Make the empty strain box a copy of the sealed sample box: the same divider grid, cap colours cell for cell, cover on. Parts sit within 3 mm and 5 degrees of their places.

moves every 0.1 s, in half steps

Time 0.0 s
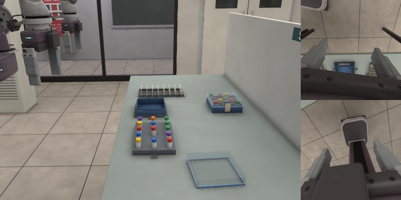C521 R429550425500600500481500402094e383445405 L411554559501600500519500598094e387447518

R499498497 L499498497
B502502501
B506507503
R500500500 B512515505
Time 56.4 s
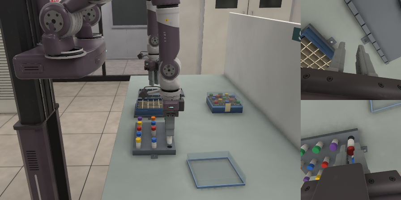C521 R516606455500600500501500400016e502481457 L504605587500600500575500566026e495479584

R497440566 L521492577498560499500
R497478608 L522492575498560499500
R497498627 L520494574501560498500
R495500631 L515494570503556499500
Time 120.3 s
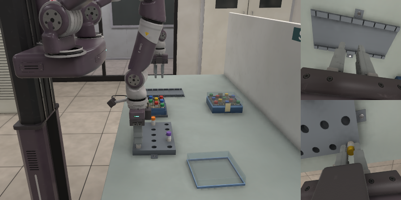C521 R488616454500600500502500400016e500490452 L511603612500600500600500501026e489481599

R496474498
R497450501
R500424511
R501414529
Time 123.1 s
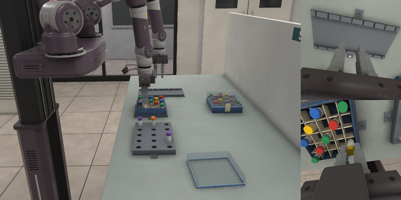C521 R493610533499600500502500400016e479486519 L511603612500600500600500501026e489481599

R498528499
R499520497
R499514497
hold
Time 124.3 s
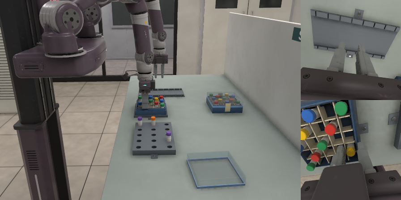C521 R493615533500600500502500400029e480491520 L511603612500600500600500501026e489481598

R500456491501498498497 L506498435501498498500
R514454463501482498507 L512498403
R529466430500466500500 L515498380500498500500
R539482406499456502500 L515500369
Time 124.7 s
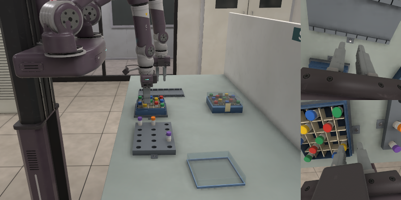C521 R496607526500600501515500401026e482483513 L514603593500600500600500503026e495479585

R544492395499450502500 L516500367500498500500
R543496390498446499500 L517500370500496500500
R544496388498444499500 L515500371
R543496390498446499500 L513498370498498499500
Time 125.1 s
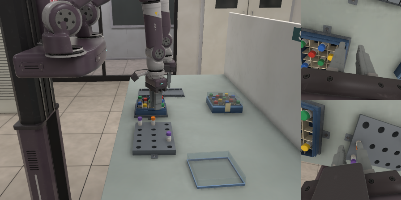C521 R506606503500600501552501414026e493480497 L518603565500600501600500505026e499479564

R543496390498446499500 L515500369498498499500
R544498388498446499500 L516500367498498499500
R544498388498446499500 L515500369498498499500
R546496389499446497500 L515500369498498499500
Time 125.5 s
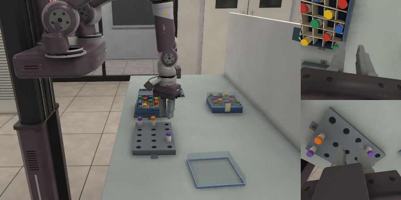C521 R516605480499600501581501441026e500480477 L522603537500600501600500507026e499481543

R546496389499446497500 L517500370
R543496390498446499500 L517500372497498501500
R543496390498446499500 L517500372497496501500
R544496393498448499500 L517500372
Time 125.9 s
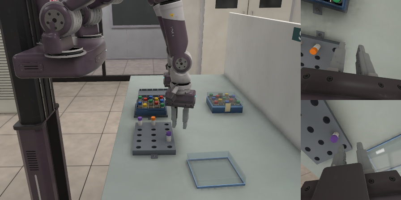C521 R525605460500600501596501473026e502482459 L525604513500600501600500508026e495486525

R541496400496450498500 L516500378496498498500
R531496420496460498500 L513500401
R521496446498472499500 L508500432498498499500
R511498474498486499500 L504500467
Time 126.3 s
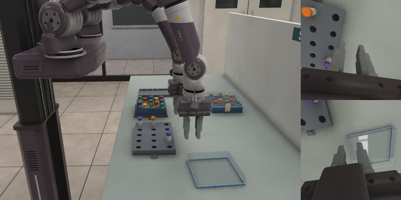C521 R533604439500600501600500508026e502485447 L529604488500600501599500510026e492494514

R502498494 L501498492
hold
hold
hold
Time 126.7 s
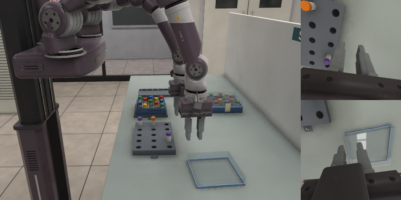C521 R534604438500600500600500510026e502485447 L529604486500600500599500510026e492495514

L498498499
B501497500
B506487500
B512473499
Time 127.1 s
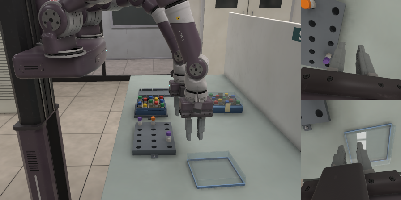C521 R534604438500600500600500510026e503486445 L529604486500600500599500510026e493495511

B517461499
B520453499
B523448498
B523448498
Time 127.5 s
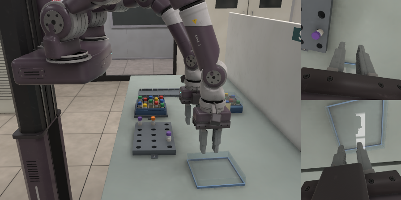C521 R544605416500600500600500509026e512486425 L539604464500600500600500510026e502495492

B520453499
B516463499
B511475499
B505489499
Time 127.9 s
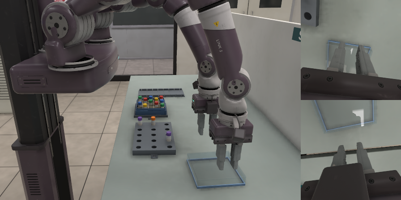C521 R550605400500600501600500509026e519485409 L546604448500600501600500509026e509494476

hold
hold
hold
hold
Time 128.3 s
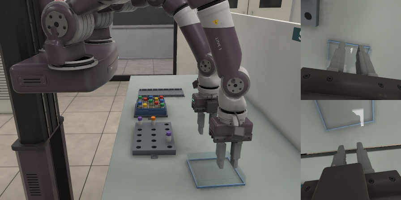C521 R550604400500600500600500509026e519485408 L546604448500600500600500509026e510495475

hold
hold
hold
hold
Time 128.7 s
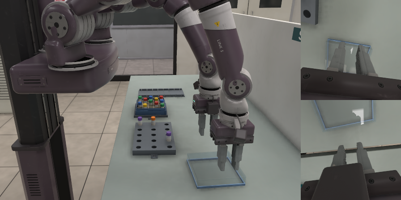C521 R551604399500600500600500509026e519486408 L546604447500600500600500509026e510495475

R496528509 L497528503
R497560512 L500558500
R498574510 L500570500
R498570510 L500566500
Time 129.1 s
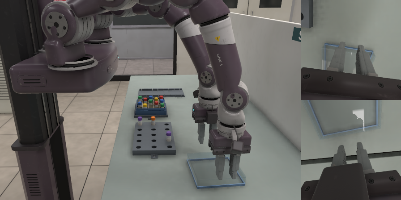C521 R550613400500600500600500509026e522495408 L547612447500600500600500509026e511504474

R496558514 L497554497
R493540517 L497538492
R495520517 L498518488
R497504516 L499504487
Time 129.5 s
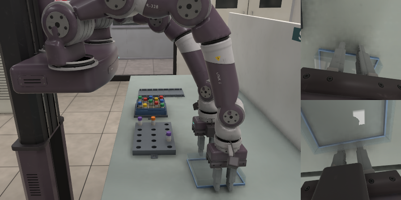C521 R550625403500600500600500509026e524503410 L547623445500600501600500509026e511514473

R497498512 L500498491
R497496512 L500496491
R497482512 L500482489
R497464512502500501500 L500464489
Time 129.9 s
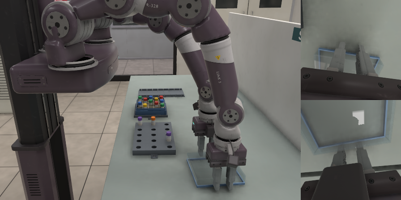C521 R550623403500600499600500509026e523502410 L547622445499600501600501510026e511513473

R497438512 L500436489
R494420515 L499418493
R487418534 L493416512
R477430558 L482428536
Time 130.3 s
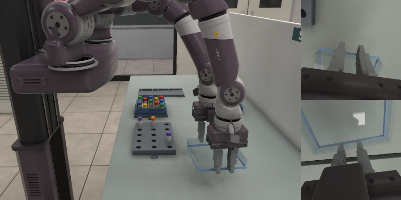C521 R550609405501600499600500510026e521488412 L546608447500600501600500510026e510498474

R467460586502502501500 L473454562
R460486607 L466482583497502501500
R456498616504504502500 L463494591
R456500616 L462496592498502499500
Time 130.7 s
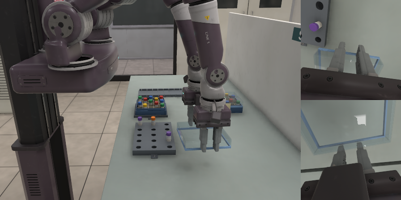C521 R542604424500600499600500509027e518481425 L538603466499600501600500509026e510485483

R454500615 L461496590498504499500
R454500615503504499500 L461496590
R458500617 L463496591
R459500620 L463498591498502499500
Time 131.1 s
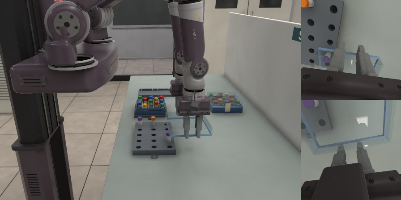C521 R532605445500600499600500507027e515481443 L530604488500600501600500508026e512480495

R459500620503502499500 L463498591
R459500620e479502554 L463498591498504499500e518490564
R461500620505502498500 L463498591e515494572
R461500620503502497500 L463498591500502500500e504498580
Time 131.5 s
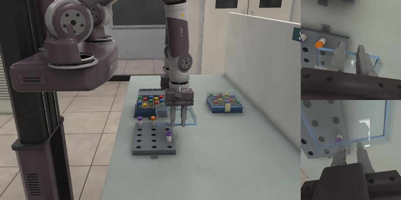C521 R523606467499600499600501506026e508481460 L521605510500600500600500506026e515478511

R460500622503502497500 L460500592500502500500
R460498622 L458500591
R461498625505502498500 L461498590
R461498625 L459500589497500501500
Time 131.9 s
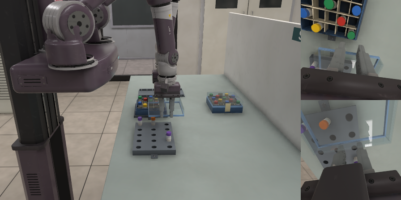C521 R515607486499600497600501504026e498484476 L514605529500600501600500504026e513478532

R461498625508500497500 L457500588497500501500
R459498624 L455500587497500501500
R459496624508500497500 L455500587
R458496621 L456500586
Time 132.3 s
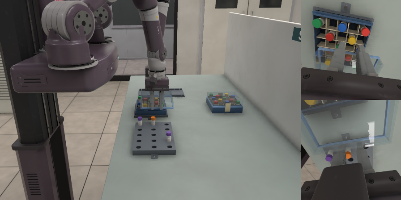C521 R506608509499600496600501502026e488488488 L506606552501600502600499502027e505479555

R465496605 L460500568497498503500
R473496582509498500500 L467500545
R486494553 L480500515497498503500
hold
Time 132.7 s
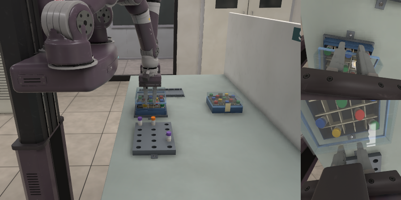C521 R499608525500600497600500500027e482493493 L499606569501600502600499501027e498479566

hold
hold
hold
R499508522 L489516484
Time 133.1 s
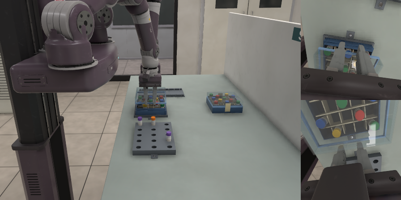C521 R499608525499600498600501500027e482493493 L500606568500600503600500501027e498479566

R502526520505494498500 L487532484495494502500
R502526520 L488532482
R502518520 L492524483
R500514520 L491520481
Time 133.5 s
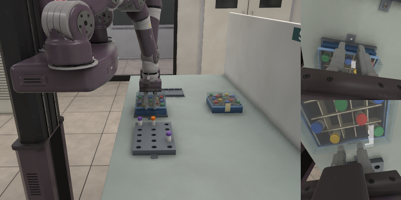C521 R499614525499600497600501502027e483498494 L499612569500600503600500502027e499486568

R499514517 L489518480
R500504520 L492510483
hold
hold
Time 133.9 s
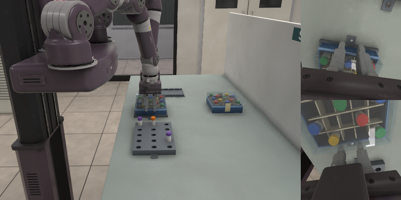C521 R499617525500600498600500502027e483500495 L499615569500600502600500502027e500489569

hold
R501490503 L492490499
R501474487 L492474514
R500436476 L495436522
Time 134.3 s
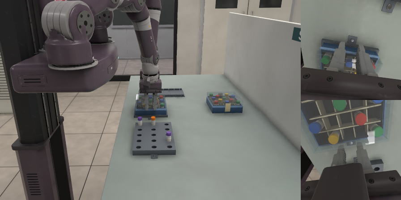C521 R500614525500600500600500503026e483497494 L498613570500600501600500503026e498486570

R499406473 L496406520498498499500
R498408480 L496408514
R498430484 L496430509
R500462491 L498462506
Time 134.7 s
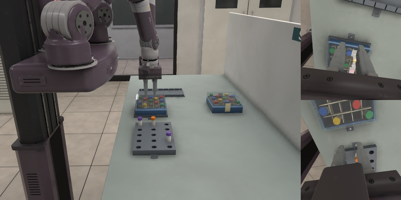C521 R500597521501600501600499503026e482481488 L498595574500600500600500504026e490470566

R499486497
R500496500
hold
hold
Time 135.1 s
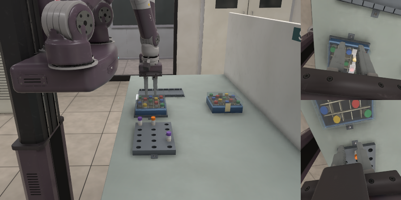C521 R500595521500600500600500503026e481480488 L498594575500600500600500504026e490468566

hold
R497498497
R497498497 L499498497
R497498497 L499498497
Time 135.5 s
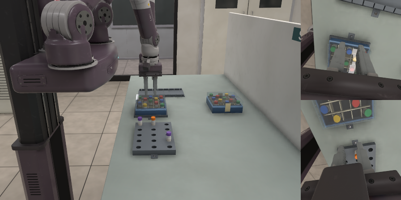C521 R500595520500600500600500503026e481480488 L498594574500600500600500504026e490468566

hold
hold
hold
hold
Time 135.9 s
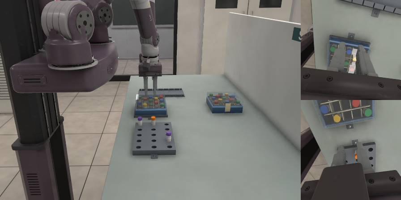C521 R500595520500600500600500503026e481479488 L498594574500600500600500504026e490468566

hold
hold
hold
hold
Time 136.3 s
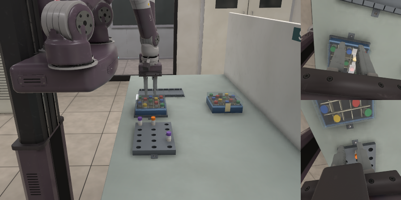C521 R500595520500600500600500503026e481479488 L498594574500600500600500504026e490468566

done
